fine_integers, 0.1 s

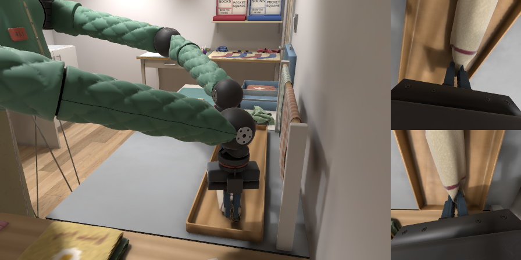R 883 -452 41, 0 0 -100, 99 14 0, 8. L 866 -193 42, 1 -1 -100, -99 -12 -1, 8. Base. Camera 875 -1063 494, -11 92 -38, 99 12 -1
88341,-45220,4114,-20634,-23687,-27,767,86562,-19338,4166,-23539,20802,-160,798,0,0,0

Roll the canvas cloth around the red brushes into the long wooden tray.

88148,-45155,5185,-20727,-23586,-32,443,86381,-19378,5269,-23525,20807,-156,464,1,4,-1
